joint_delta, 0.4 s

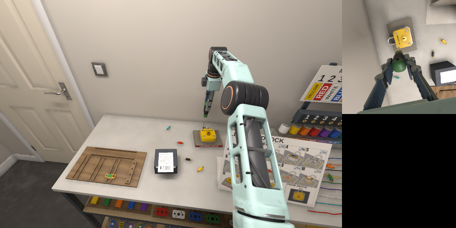R joints 1 62 11 34 -10 83 87, 722 33 263, 3 1 -100, -99 -15 -3, 31. Torso joints 446. Base. Camera 4 146 773, 77 10 -63, 13 -99 0

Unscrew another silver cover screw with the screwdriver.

R508504512525491474410470 B500500500
